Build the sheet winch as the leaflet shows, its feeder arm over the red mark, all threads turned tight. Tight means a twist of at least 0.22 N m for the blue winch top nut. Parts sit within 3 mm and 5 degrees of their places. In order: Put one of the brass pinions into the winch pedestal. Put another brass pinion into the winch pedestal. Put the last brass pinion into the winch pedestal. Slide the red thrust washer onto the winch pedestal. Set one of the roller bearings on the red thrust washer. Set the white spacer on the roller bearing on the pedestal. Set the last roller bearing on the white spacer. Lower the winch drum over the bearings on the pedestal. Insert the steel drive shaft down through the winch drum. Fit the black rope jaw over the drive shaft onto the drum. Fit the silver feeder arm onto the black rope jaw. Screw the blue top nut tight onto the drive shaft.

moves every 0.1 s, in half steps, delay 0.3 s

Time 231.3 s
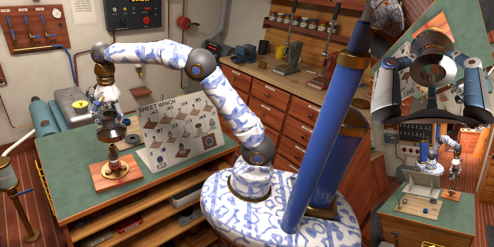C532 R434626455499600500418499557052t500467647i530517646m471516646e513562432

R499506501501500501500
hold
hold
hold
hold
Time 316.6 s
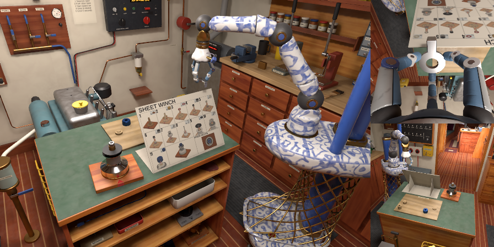C532 R521616541500600500400500494051t500467646i529516646m471516647e605558531

B509556500
B510557500
B510556500
B510554499
B508551500
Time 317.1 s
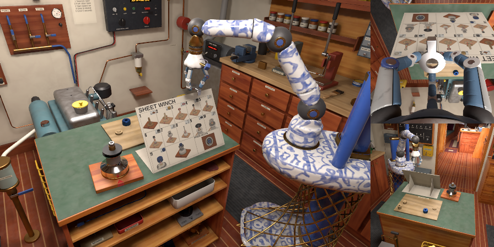C532 R513616520500600500400500494051t500467646i529516646m471516647e596558507

B507544501
B508536501
B507532500
B503525500
B501515499
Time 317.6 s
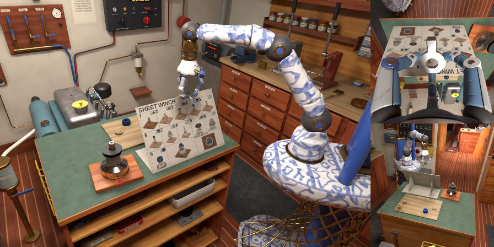C532 R503617496500600498400500495051t500467646i529516646m471516647e583561480

B501506499
B505506500
B511511500
B519519500
B525526500
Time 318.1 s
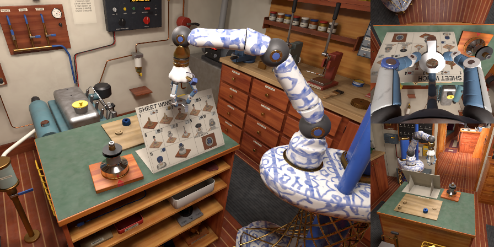C532 R498617481500600500400500494051t500467646i529516646m471516647e579561469

B531533500
B536538500
B540542500
B542543500
B543544500
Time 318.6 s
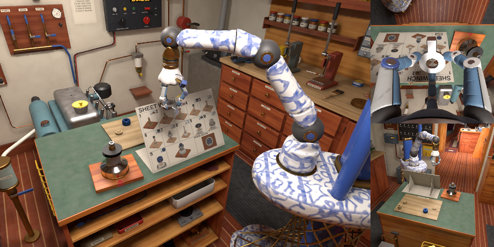C532 R487616473500600499400500494051t500467646i529516646m471516647e567561461

B542544500
B540542500
B537540500
B533535500
B528529500
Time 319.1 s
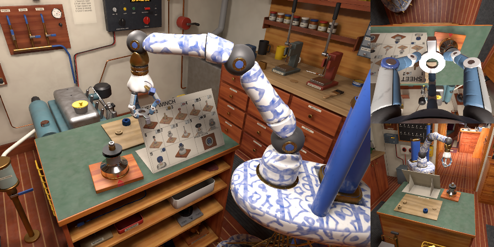C532 R461617455500600500400500494051t500467646i529516646m471516647e541561443

B522522500
B515515500
B507508500
hold
hold
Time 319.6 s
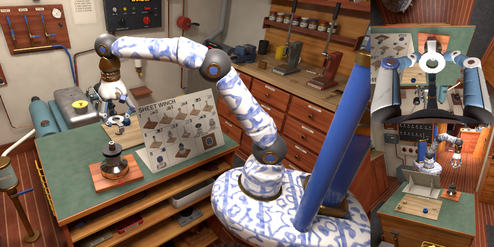C532 R442617441500600500400500494051t500467646i529516646m471516647e522561429

hold
hold
hold
Rm517492494
hold
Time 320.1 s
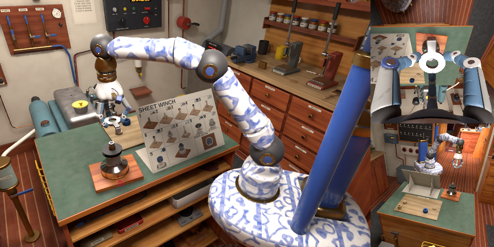C532 R440616440500600500400500494051t500467646i529516646m471516647e520561428

hold
R498506504
R495516512
R489534524500502500500
R483550535500504500500
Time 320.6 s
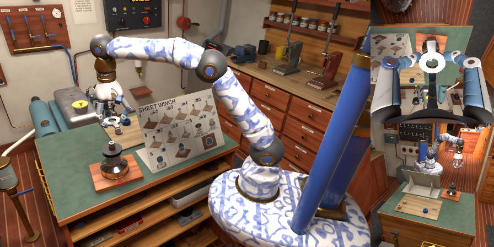C532 R440617440500600500400500494051t500467646i529516646m472517647e520561428

R476568546500504500500
R473582551500506500500
R473584551
R475578547501504501500
R481564539501504501500
